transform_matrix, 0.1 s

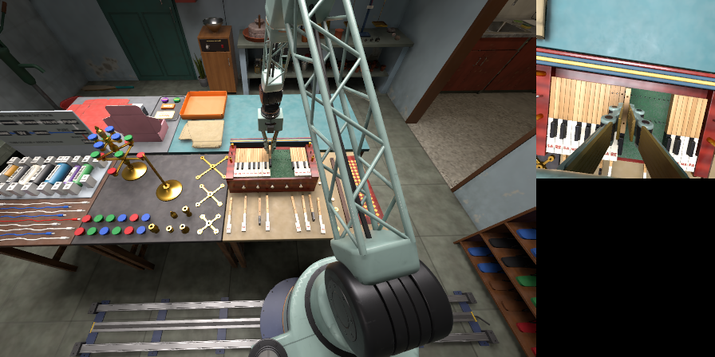R 809 -45 189, 0 0 -100, -25 -97 0, 11. Base. Camera 50 189 1000, 56 -17 -81, -28 -96 0
matrix: 0.967 -0.253 -0.004 0.809 -0.253 -0.967 0.000 -0.045 -0.003 0.001 -1.000 0.189; gripper: 0.011
base: 0.000 0.000 0.000

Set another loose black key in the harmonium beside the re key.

matrix: 0.967 -0.253 -0.003 0.809 -0.253 -0.967 -0.001 -0.045 -0.003 0.001 -1.000 0.184; gripper: 0.000
